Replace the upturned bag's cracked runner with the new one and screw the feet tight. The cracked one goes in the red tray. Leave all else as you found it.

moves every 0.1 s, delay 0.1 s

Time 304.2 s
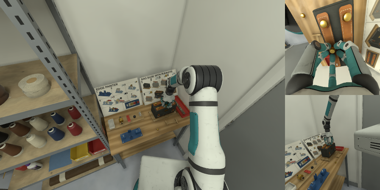C548 R554696399500600500565500576024t500480647i519493647m512516646r488516646l481494646e554563325

R501499499500449500500
R501499499500450500500
R501499499500450500500
R501499499500449500500
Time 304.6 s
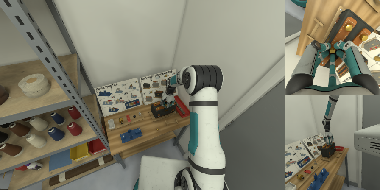C548 R554696399500600500494500600024t500480647i519493647m512516646r488516646l481494646e554563325

R501499499500449500500
R501499499500449500500
R501499499500449500500
R501499499500450500500
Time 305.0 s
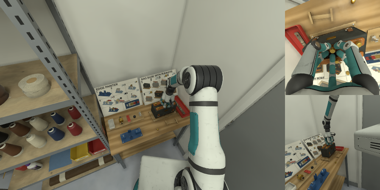C548 R554696399500600500426500567024t500480647i519493647m512516646r488516646l481494646e554563325

R501499499500450500500
R501499499500449501500
R501499498500449501500
R501499498501449500500
